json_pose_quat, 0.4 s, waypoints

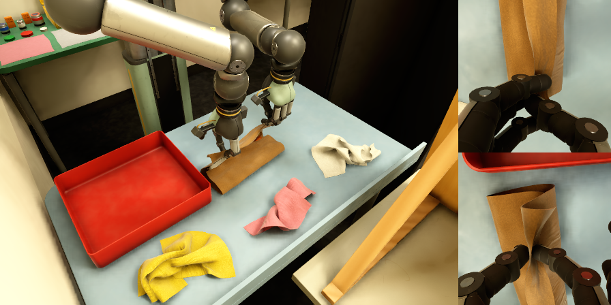R 466 -90 112, -14 -1 -99, -99 0 14, 0, tips 0 -13 145, 23 78 145, 0 4 147, -23 78 145. L 465 80 138, -13 0 -99, -99 -1 13, 0, tips 0 -1 140, 23 6 142, 0 -9 149, -23 6 142. Base. Camera 974 -440 714, -58 41 -70, 60 80 -2
{"right": {"position": [0.466, -0.090, 0.112], "rotation": [0.052, 0.706, -0.705, -0.049], "gripper": 0.000, "thumb": [0.000, -0.013, 0.145], "index": [0.023, 0.078, 0.145], "middle": [0.000, 0.004, 0.147], "ring": [-0.023, 0.078, 0.145]}, "left": {"position": [0.465, 0.080, 0.138], "rotation": [0.049, 0.708, -0.703, -0.047], "gripper": 0.000, "thumb": [0.000, -0.001, 0.140], "index": [0.023, 0.006, 0.142], "middle": [0.000, -0.009, 0.149], "ring": [-0.023, 0.006, 0.142]}, "base": [0.000, 0.000, 0.000]}

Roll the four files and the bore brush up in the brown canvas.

{"right": {"position": [0.466, -0.090, 0.125], "rotation": [0.037, 0.707, -0.706, -0.033], "thumb": [0.000, -0.005, 0.141], "index": [0.023, 0.078, 0.144], "middle": [0.000, -0.009, 0.140]}, "left": {"position": [0.465, 0.080, 0.151], "rotation": [0.024, 0.709, -0.705, -0.025], "thumb": [0.000, -0.011, 0.134], "index": [0.023, 0.007, 0.141], "middle": [0.000, 0.009, 0.141], "ring": [-0.023, 0.007, 0.141]}}
